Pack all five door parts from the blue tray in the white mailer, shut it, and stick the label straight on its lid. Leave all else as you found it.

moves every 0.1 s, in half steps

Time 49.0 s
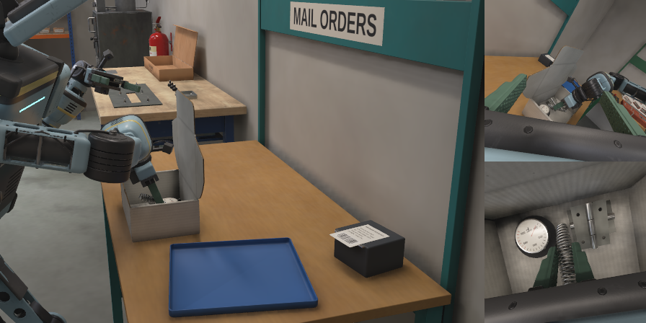C517 R441644612533594510529500404021e427583530 L408570680571507430435469431110e321623696

R500538500
R498526498
R502516498499500504500
hold
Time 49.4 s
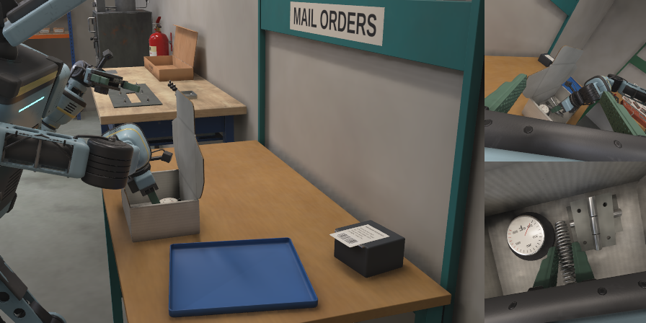C517 R440648612534593510529500404021e427586530 L408570680571507430435469431110e321623696

hold
R500500500500500500500
hold
hold
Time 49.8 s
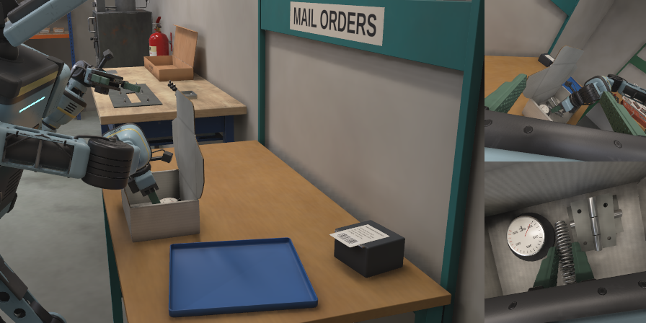C517 R440648612534593511530500404021e427586530 L408570680571507430435469431110e321623696

hold
R502500500500500500518
hold
R500500500
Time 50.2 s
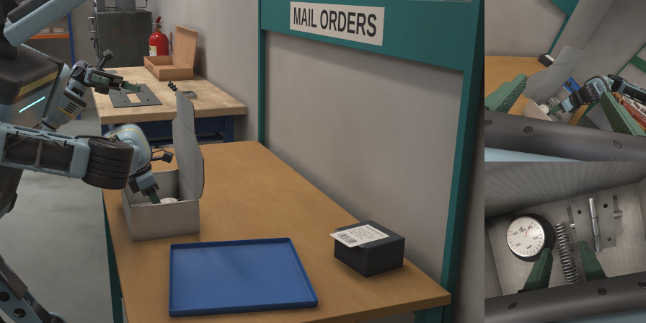C517 R441648612534593511530500404039e427586530 L408570680571507430435469431110e321623696

hold
R500498500
R504478501500500498500
R508452500502500492500
R514424503505500485500
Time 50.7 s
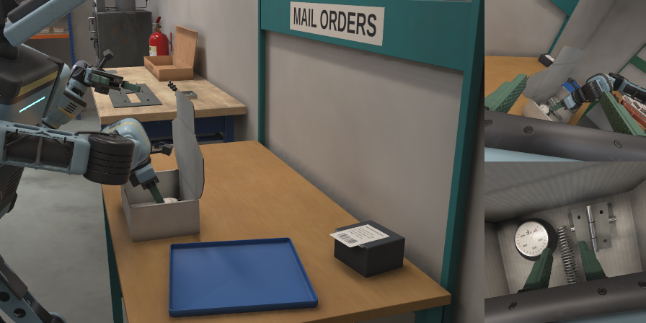C517 R442641612538592512530500404039e427583529 L408570680571507430435469431110e321623696

R516402503507500479500
R519394490507500477500
R521400468507498477500
R526424438507496479500e510454426
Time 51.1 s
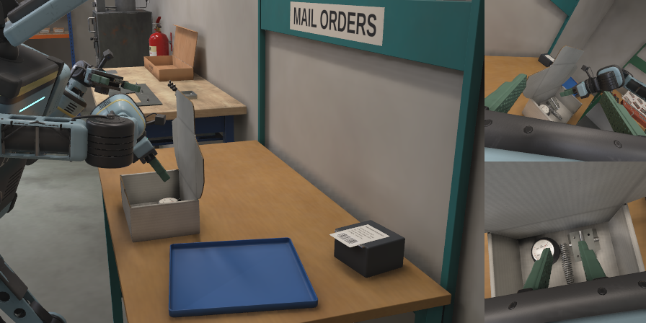C517 R446619608552583517531500405039e430572524 L408570681571507430435469431110e321623696

R530448412506496483500e504466400
R528466400505496487500e495478386
R527472397505494489500e485484382
R525476397503494488500e475488380
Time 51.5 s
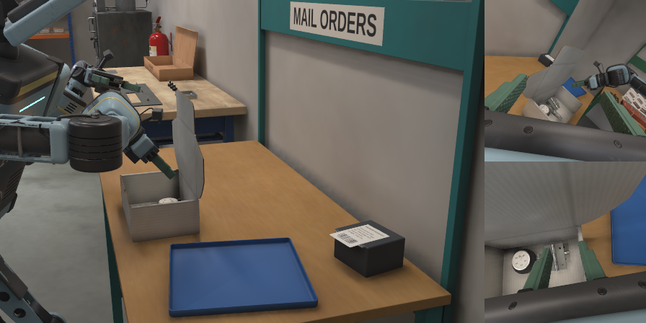C517 R452612586560577522534501406039e429567501 L408570680571507430435469431110e321623695

R527474397503494488500e465488382
R527472397503494488500e455488381
R524476403505494489500e447492390
R520480420504496491500
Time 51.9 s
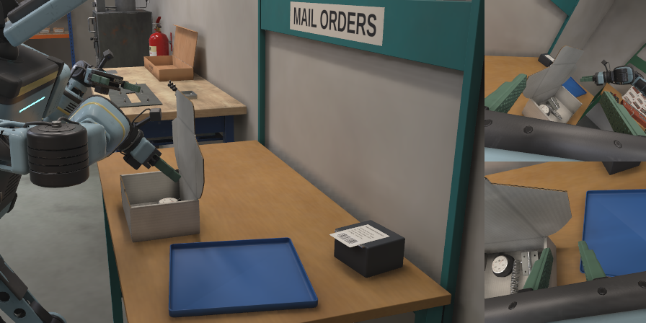C517 R457606565565571528539500408039e419564475 L408570680571507430435469431110e321623695

R515484442501498494500
R509492469
R504496491500500498500
hold
